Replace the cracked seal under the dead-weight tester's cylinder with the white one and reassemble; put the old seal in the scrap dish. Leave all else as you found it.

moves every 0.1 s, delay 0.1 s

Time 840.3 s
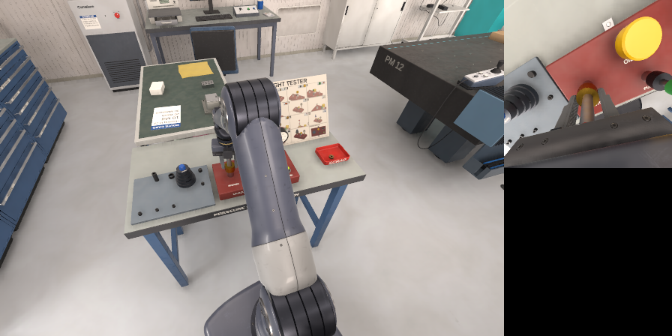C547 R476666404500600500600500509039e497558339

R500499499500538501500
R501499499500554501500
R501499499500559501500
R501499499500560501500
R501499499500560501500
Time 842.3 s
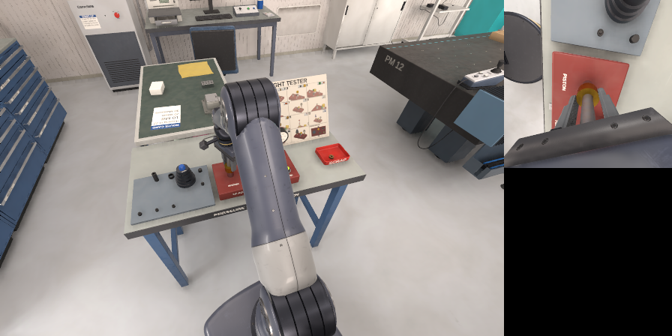C547 R476666404501600500442500581039e497557338

R500498497500560502500
R500498497500560501500
R500498498500560501500
R500498498500560501500
R500498498500560501500
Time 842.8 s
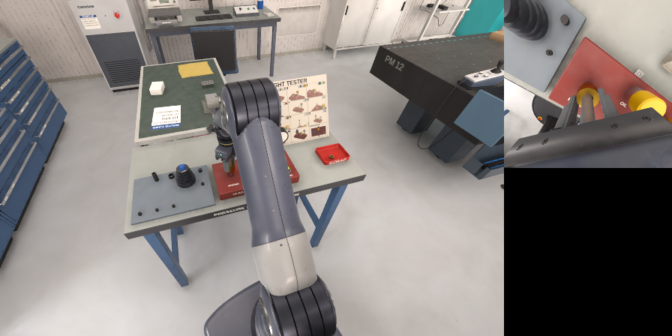C547 R476666404500600500548500588039e498557339

R500498498499547501500
R500498498499523501500
hold
hold
R500498498500500500510
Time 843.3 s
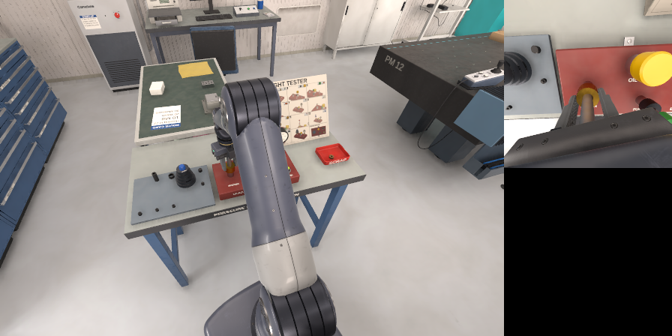C547 R476666404500600501586499551039e498557339

R500498498500500500508
R500498499
hold
R501500500499496501500
R501499499500477500500
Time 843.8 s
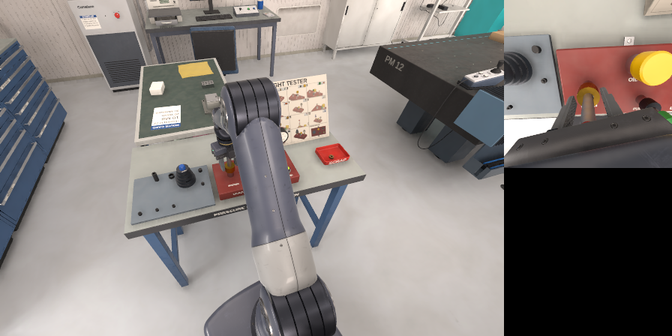C547 R476666404500600500586500551047e497557339

R501499499500456500500
R500499499500445500500
R500499500501444500500
R500499499501444500500
R501499499500445499500
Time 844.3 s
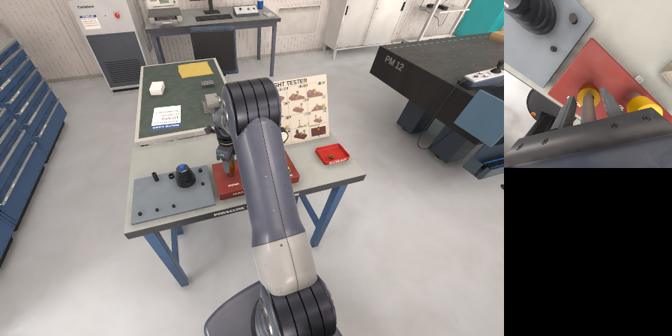C547 R476666404500600500517500598047e498557339

R501499499500444499500
R501499499501444500500
R501499499501444500500
R501499499500444500500
R500500500500444499500
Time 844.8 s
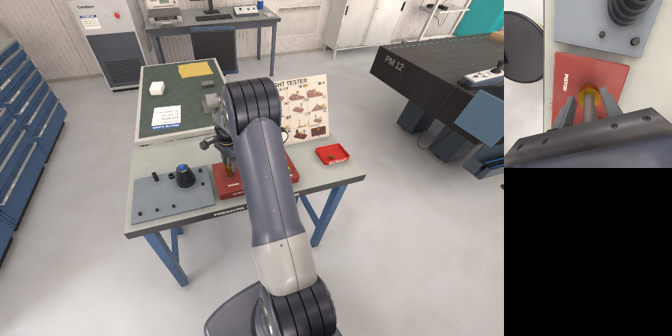C547 R476666404500600500424500565047e498557339

R500500500500448499500
R500499499500468500500
R501499499500488500500
hold
hold
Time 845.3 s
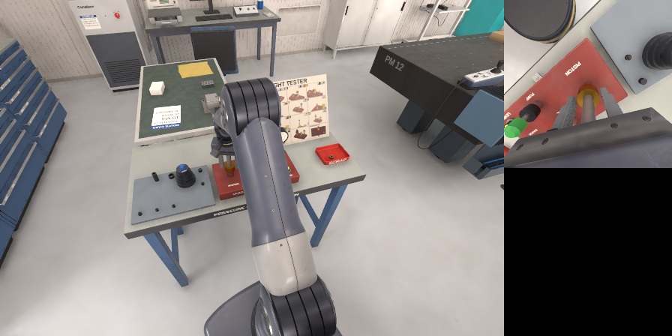C547 R476666404500600500400500509047e497557339

R500499499500501501460
R500499499500501501460
R501499499500500500460
R501499499500500500490
R501499499500503500490
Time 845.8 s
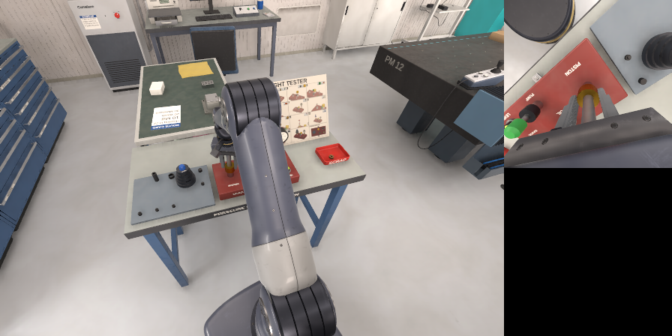C547 R476666404500600500400500509039e498557339

R501499499500520500490
R501499499500538500500
R501499499500546500500
R501499499500547500500
R501499499500547500500
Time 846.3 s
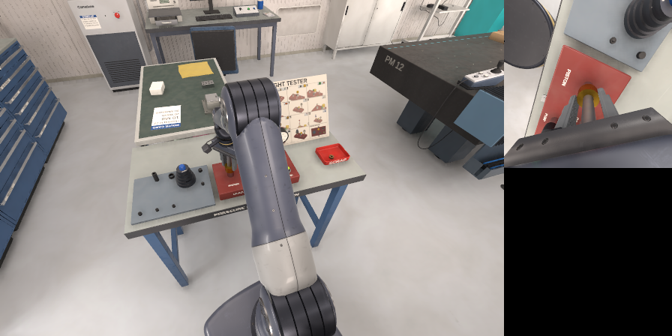C547 R476666404500600500421500561039e498557339

R501499499500547501500
R502499499500547501500
R502499498500548501500
R502499498500548500500
R502499498499548500500
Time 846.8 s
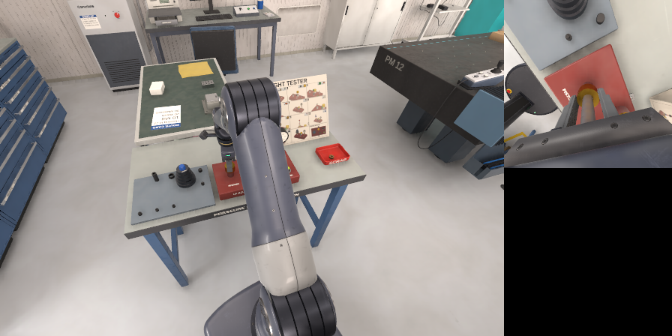C547 R476666404500600501496499600038e498557338

R501499498499549501500
R501499498499547501500
R501499498500531500500
hold
hold
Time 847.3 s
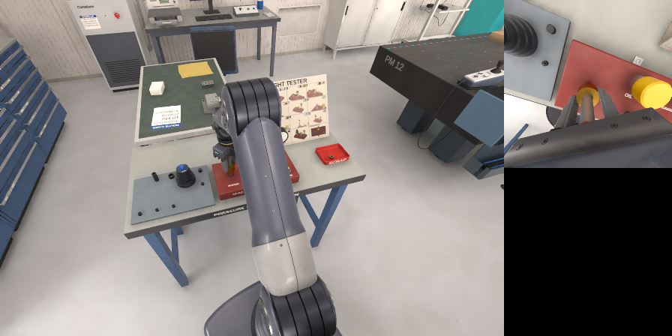C547 R476666404500600500560500580040e498557339

hold
R500499498500502500511
hold
R500499499
hold
R500495500
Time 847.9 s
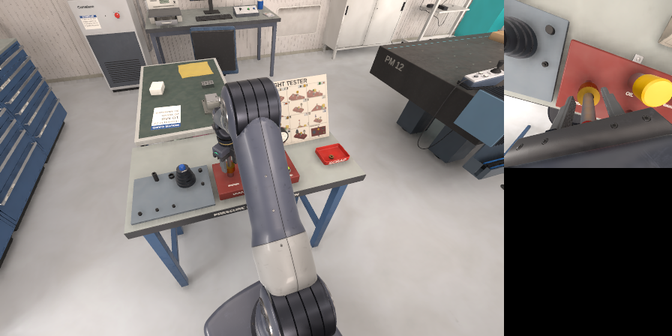C547 R476666404500600500562500579050e498557339

R500487499
R500473499500500501490
R500458499
R495450499500499500500
R487449498500498500500
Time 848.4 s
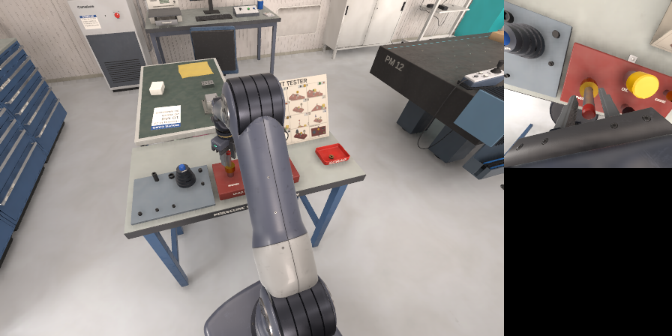C547 R476655404500600500562500578040e499553335

R477460498500496500500
R465475498500494500500
R456495498500493500500
R452511498500492500500
R453522497500492500500
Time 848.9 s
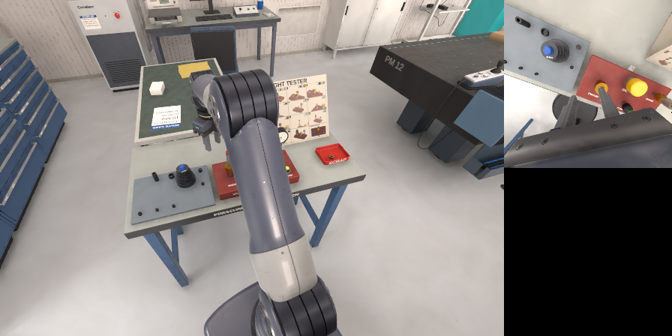C547 R461638404500600500555500583040e493551331

R454529497500493500500
R457533498500494500500
R460534499500494501500
R467530498500495501500
R478521498
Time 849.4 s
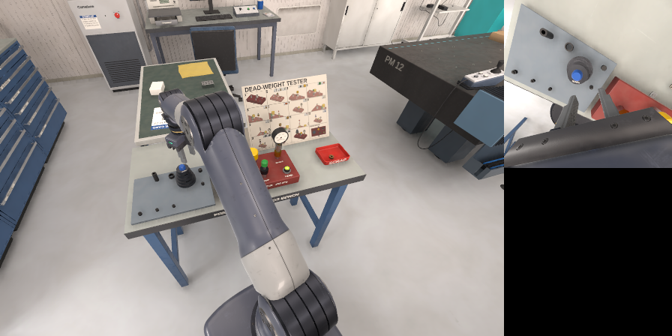C547 R437654403500600500544500590040e479564336

R489511499
R497504500
R500500500500499500500
hold
hold
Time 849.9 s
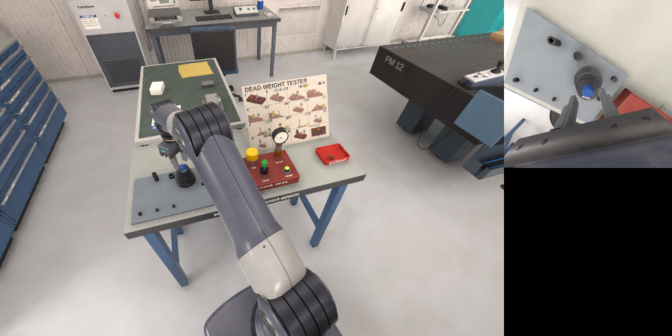C547 R430660402500600500542500591040e475570338

R501507500
R500513500
R500514500
R500509500
R501504499
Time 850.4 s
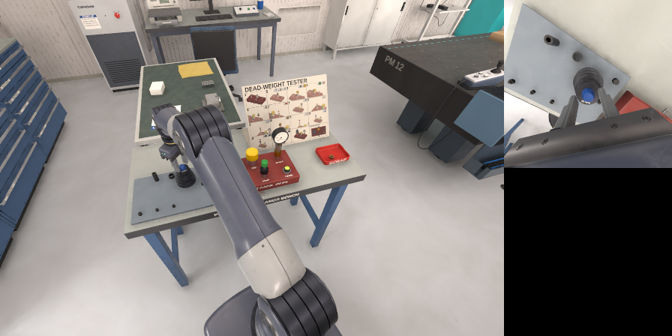C547 R430665403500600500541500591040e474572339

hold
R501499499
R501499500500500501460
hold
R501499500
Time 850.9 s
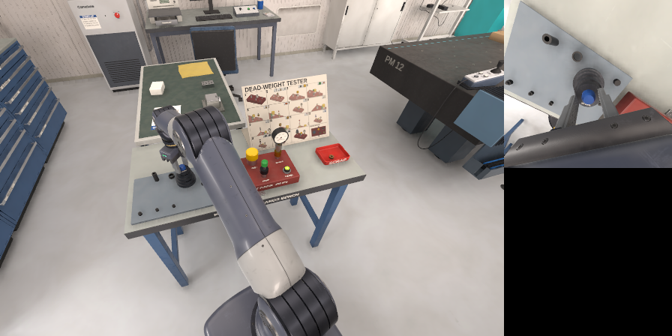C547 R430666403500600500541500591034e474572339

hold
hold
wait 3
R501494499
R501487499
R503473499
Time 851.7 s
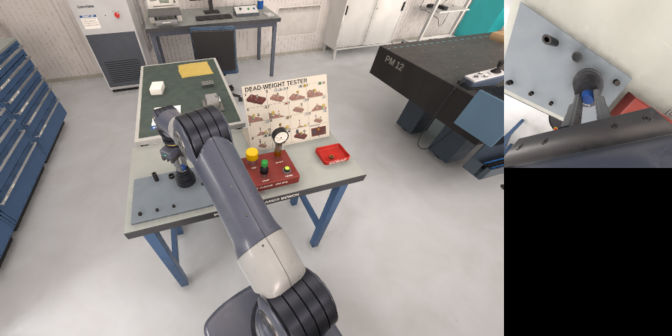C547 R430666402500600500541500591024e474572339

R506458500501501500500
R516445501502503500500
R525444501501504500500
R532448501500505501500
R535454500500506501500
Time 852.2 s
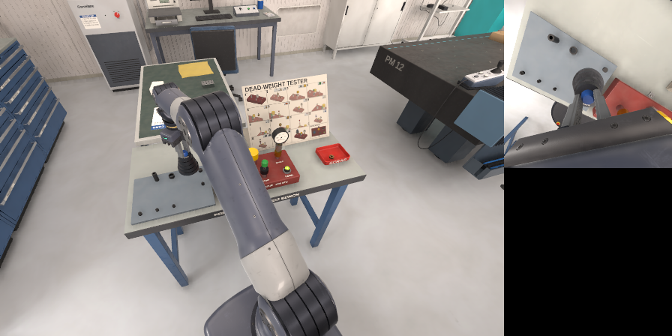C547 R438645403500600500545500589024e480562335

R538455501501506500500
R540457501501507500500
R541460501500507500500
R543464501500508500500
R543469501501508500500
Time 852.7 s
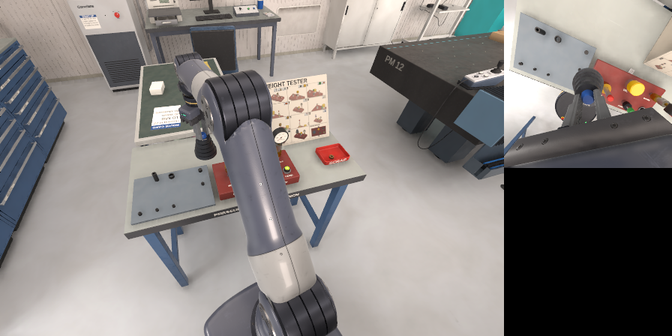C547 R458625403500600500556500583024e492550328

R542476501501508500500
R534487500500506500500
R524498500500504500500
R513505500500503501500
R506506499
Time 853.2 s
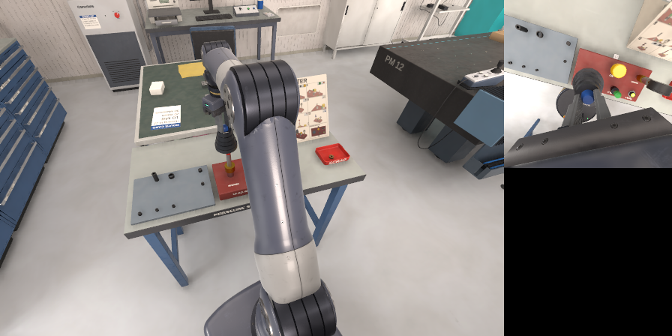C547 R476620404500600500565500576024e501545325

R502501499
hold
hold
hold
R500498499
R500502499
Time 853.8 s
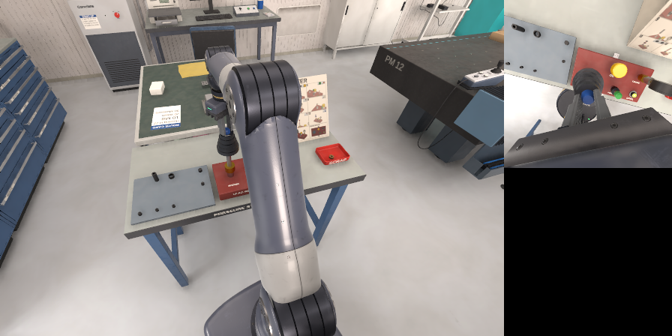C547 R477623404500600500566500575024e502545325

R501505499
R501505499
R501505498
R500503499
hold
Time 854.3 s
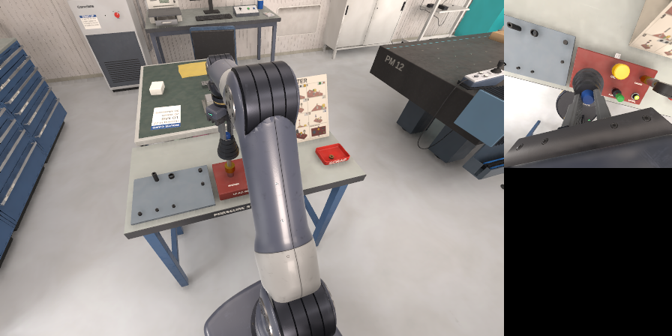C547 R477628404500600500566500575024e502546326

R501495499
hold
hold
R501498499
R501503499
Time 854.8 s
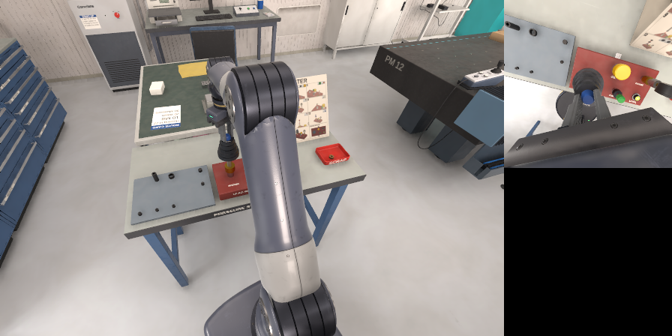C547 R477629404500600500566500575024e502546327

R500509499
R500513499
R501514499
R501511499
R501506499
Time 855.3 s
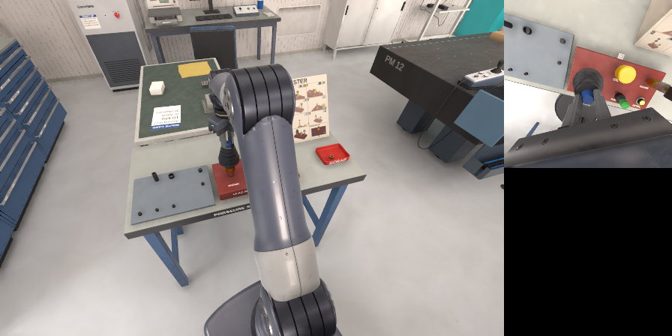C547 R476638404499600500566500575024e501548329

R501501499
R501497499
hold
hold
R501501499500500499516
hold
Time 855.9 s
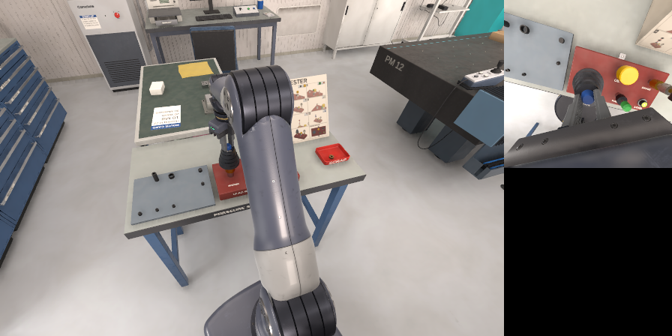C547 R476640404500600500566500575024e501548330

R501501499500500500500
hold
hold
hold
R501495498
R501487498
